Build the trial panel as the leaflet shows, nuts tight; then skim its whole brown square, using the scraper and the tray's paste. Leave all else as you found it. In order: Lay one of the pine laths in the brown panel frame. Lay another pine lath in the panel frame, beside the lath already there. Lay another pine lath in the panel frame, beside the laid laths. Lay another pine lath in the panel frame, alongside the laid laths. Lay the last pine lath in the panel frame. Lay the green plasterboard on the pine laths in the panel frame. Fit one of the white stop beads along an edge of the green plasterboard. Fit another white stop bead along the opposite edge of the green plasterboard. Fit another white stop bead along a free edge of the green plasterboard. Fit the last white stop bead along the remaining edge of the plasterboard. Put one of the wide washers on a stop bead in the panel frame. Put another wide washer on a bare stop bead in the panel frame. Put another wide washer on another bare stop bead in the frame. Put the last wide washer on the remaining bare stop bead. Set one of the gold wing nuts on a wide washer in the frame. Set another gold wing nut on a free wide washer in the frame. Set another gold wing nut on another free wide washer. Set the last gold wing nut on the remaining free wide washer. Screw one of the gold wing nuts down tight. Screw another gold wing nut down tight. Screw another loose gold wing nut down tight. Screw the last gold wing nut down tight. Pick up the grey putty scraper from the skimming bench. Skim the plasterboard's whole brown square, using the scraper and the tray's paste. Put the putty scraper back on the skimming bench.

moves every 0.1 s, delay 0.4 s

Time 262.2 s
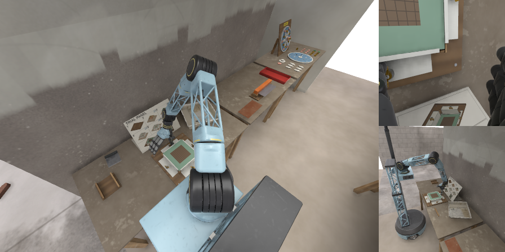C550 R441744404477587457430454445152t500402673i530591678m500590678r470591678e509582408 E457550

R490500515
R496500517e497504501
R502500518
R508501517t500498500
R513501513t500496499
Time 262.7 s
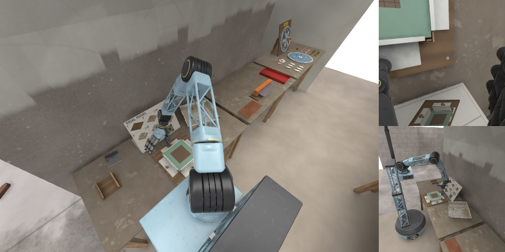C550 R433744406477587456429454446152t500410677i530591678m500590678r470591678e503584408 E457550

R516500509t500495498
R517500502t500493497
R517500496t500493497
R515500490t500493497
R512500485t500494497
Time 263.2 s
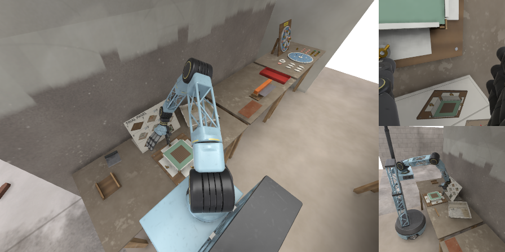C550 R436744413476587456430453446152t500413678i530591678m500590678r470591678e505586409 E457550

R505500482
R499500481
R492500483t500502501
R488500485t500504502
R484500491t500505503
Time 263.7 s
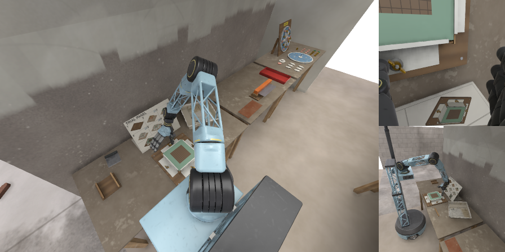C550 R443744408476587457430454445152t500403674i530591678m500590678r470591678e510584408 E457550

R483500496t500506503
R483500503t500507503
R485500509t500507503
R489500515t500506502
R494500518t500504502
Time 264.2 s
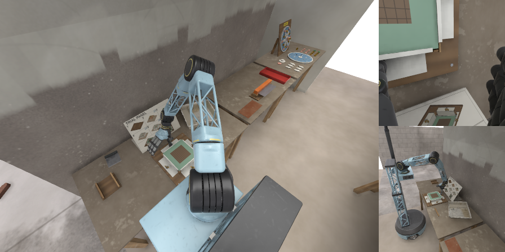C550 R438744403477587457430454446152t500402673i530591678m500590678r470591678e507583408 E457550

R500500519t500502501
R506501517t500499500
R512501514t500497499
R516500510t500495498
R517500503t500493497
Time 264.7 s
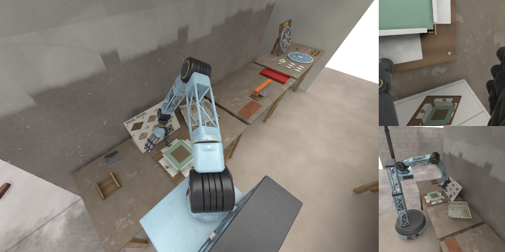C550 R433744408477587456430454446152t500412678i530591678m500590678r470591678e503585408 E457550

R517500497t500493497
R516500491t500493496
R513500486t500494497
R507500482t500496498
R501500481
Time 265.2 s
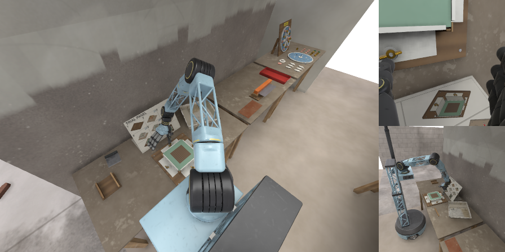C550 R440744413476587457430453445152t500410677i530591678m500590678r470591678e509586409 E457550

R498500486
R498500493t500502501e496497499
Rt500504502e497500500
Rt500505502
Rt500506503
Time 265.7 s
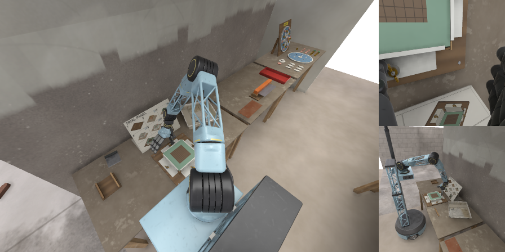C550 R443744406476587457430454445152t500402673i530591678m500590678r470591678e510584408 E457550

R495500496t500506503
R490500491t500506503
R485500491t500506503
R483500494
R483500501t500505502
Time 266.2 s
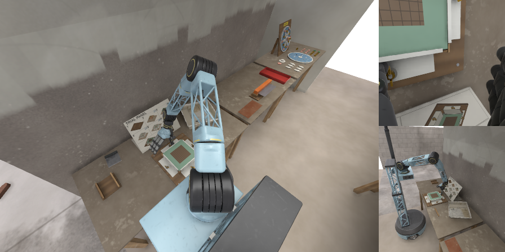C550 R443744405477587457430454446152t500404674i530591678m500590678r470591678e509583408 E457550

R484500508t500504502
R488500513
R494501515
R501501517t500499499
R507500518t500497498
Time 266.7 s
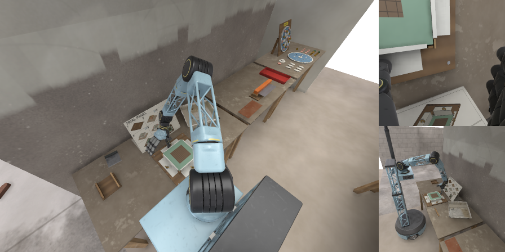C550 R435744404477587456430454446152t500410677i530591678m500590678r470591678e503584408 E457550

R511500516t500495498
R514500512t500493497
R515501507t500491496
R515501502t500486494
R513501500t500482493
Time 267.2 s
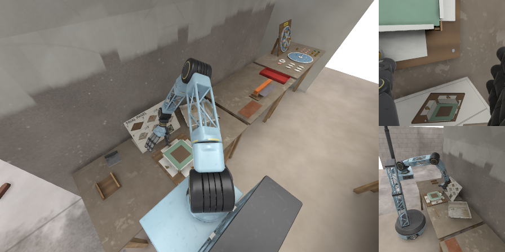C550 R435744411476587456430454446152t500415679i530591678m500590678r470591678e504586409 E457550

Rt500479491
R509501499t500476490
Rt500473488
Rt500471487
Rt500470486
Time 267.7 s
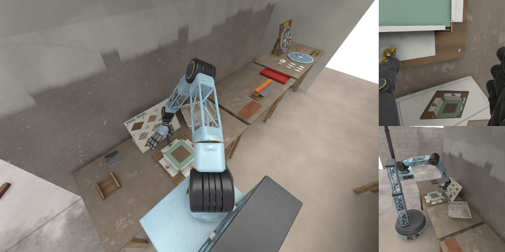C550 R439744413475587457432452444145t500422681i530591678m500590678r470591678e509587409 E457550

Rt500470485
R505501501t500470484
R498500500t500477487
R490498500t500497498
R489497501t500513508
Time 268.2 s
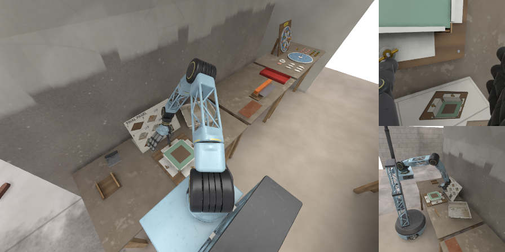C550 R439744413475586456433452444152t500413678i530591678m500590678r470591678e510587410 E457550

R493492502t500518510
R498484501t500514508
R501475498t500508504
R503468496e505471490
R513468487501500501500e513467488
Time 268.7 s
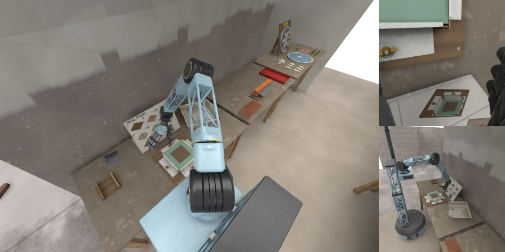C550 R436743414476587456430454446152t500399672i530591678m500590678r470591678e505586409 E457550

R525473473503500503500e526463485
R536482462504500504500
R540491457505500505500
R540498456505500505500
R540500456505500506500
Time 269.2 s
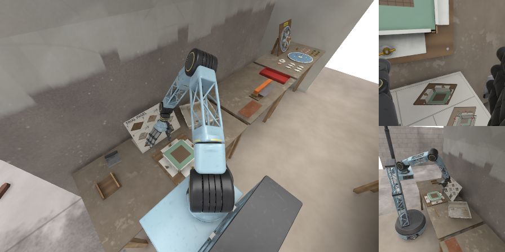C550 R440730410476587458430454445152t500407676i530591678m500590678r470591678e508574405 E457550

R540500456506499506500
R541500456506499506500
R541500456506500506500
R541501456506500506500
R540502456505500506500
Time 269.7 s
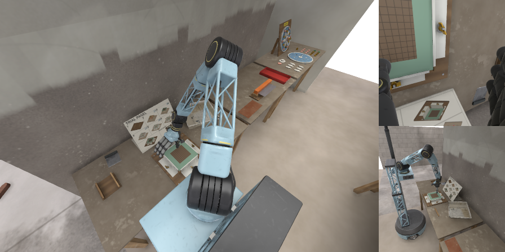C550 R459726388467588467435453440152t500407676i530591678m500590678r470591678e529562398 E457550

R539504456504500505500
R533510464503500503500
R523518475502500502500
R512520486
R505515495
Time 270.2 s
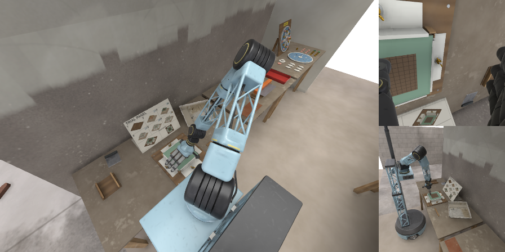C550 R482727363457587478440454435152t500407676i530591678m500590678r470591678e562562388 E457550

R501507499
hold
hold
R501501502
R504507508
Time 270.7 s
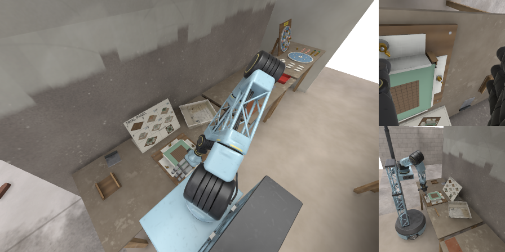C550 R489734356455587479441454434152t500407676i530591678m500590678r470591678e569571388 E457550

R507515513
R506519510
R503519503
R505512496
R510505491
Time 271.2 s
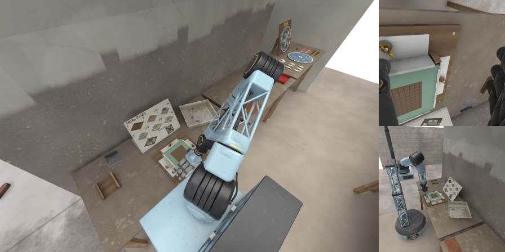C550 R490736358455587479441454434152t500407676i530591678m500590678r470591678e569572389 E457550

R511500486
R507500483
R500500483
R494500483
R489500485t500502501e487505510
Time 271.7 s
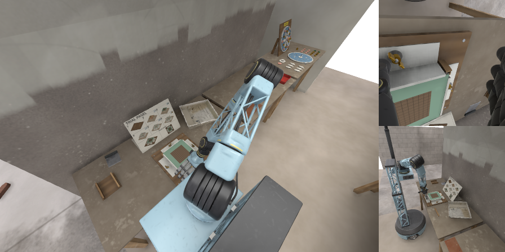C550 R494743356455587479441454434152t500407676i530591678m500590678r470591678e573579390 E457550

R485500489t500503501e485506511
R483500496t500504502e484506510
R482500502e483502510
R484500508t500504502e486501507
R488500513e491498504
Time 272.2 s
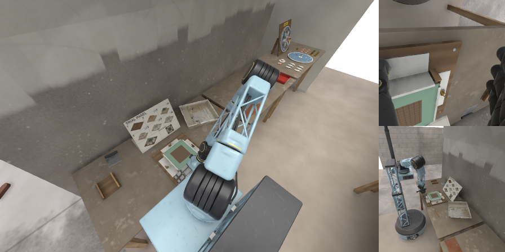C550 R491743349455587479441454434152t500405675i530591678m500590678r470591678e569581393 E457550

R493500517e498498500
R499500519e504497497
R506500518e511497493
R510500515t500498499
R514500510t500496498
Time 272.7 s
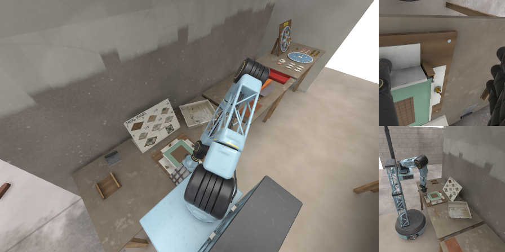C550 R484743352456587479441454434152t500410677i530591678m500590678r470591678e562581396 E457550

R517501505t500495497
R518501499t500493497
R517500493t500493497
R513500487
R508500483
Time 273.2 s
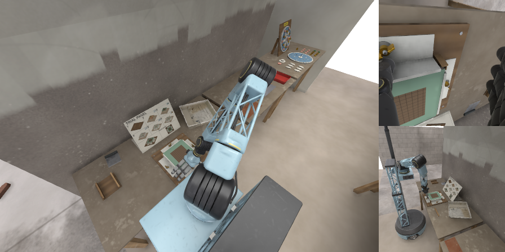C550 R489743359455587479441454434152t500412677i530591678m500590678r470591678e569580392 E457550

R502500481
R496500482
R490500484t500502501
R486500488t500504502
R483500494t500505503
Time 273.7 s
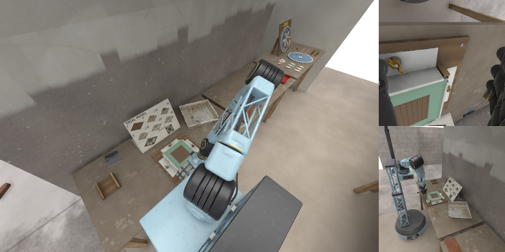C550 R494743354455587479441454433152t500403674i530591678m500590678r470591678e574580390 E457550

R482500500t500506503
R484501507t500507503
R486501513t500507503
R491500516
R497499519
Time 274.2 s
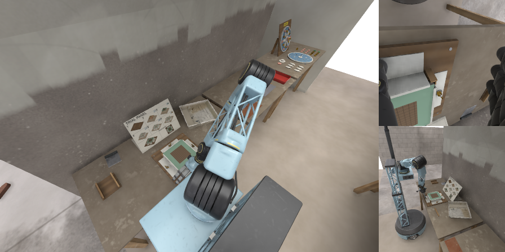C550 R489743349456587479441454434152t500403674i530591678m500590678r470591678e567582394 E457550

R504500518t500499500
R509500517t500497499
R513500512t500496498
R517501508t500494497
R518501500t500493497
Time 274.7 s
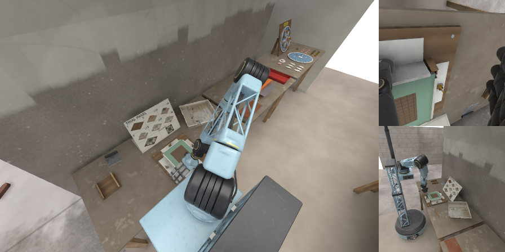C550 R484743355456587479441454434152t500412678i530591678m500590678r470591678e562581396 E457550

R517500494t500493497
R514500488t500494497
R509500484
R503500481
R497500482
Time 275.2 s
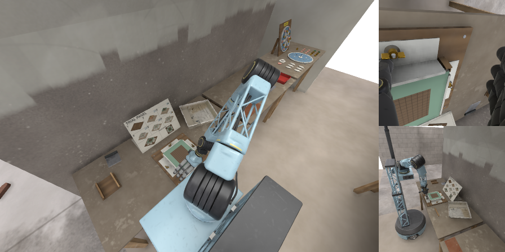C550 R491743359455587479442454433152t500409677i530591678m500590678r470591678e570580392 E457550

R491500484t500503501
R487500487t500505502e486506510
R484500493t500506503e485505510
R482500498t500506503e484504510
R483500505t500507504e485502508
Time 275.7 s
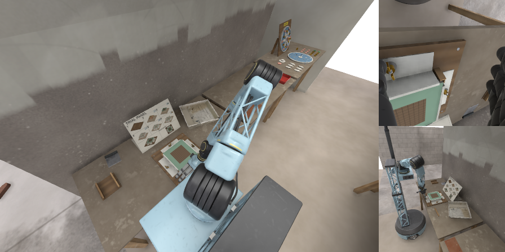C550 R493743350455587479441454434152t500402673i530591678m500590678r470591678e571581392 E457550

R485500511e489500506
R491500516t500505503e495498502
R496500518e500497499
R502501518e506496496
R507500517t500498499e511496493
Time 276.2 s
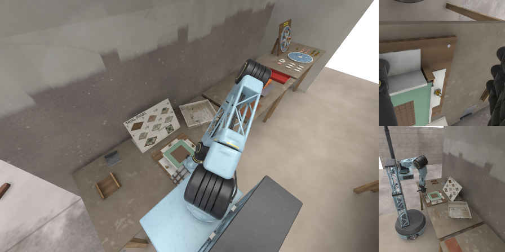C550 R486743350456587479440454434152t500407676i530591678m500590678r470591678e564582396 E457550

R512500513t500496498e515497491
R516500509t500494497e517497490
R518500502t500493496e517498490
R518500495t500492496e515498491
R515500489t500493497e511499493
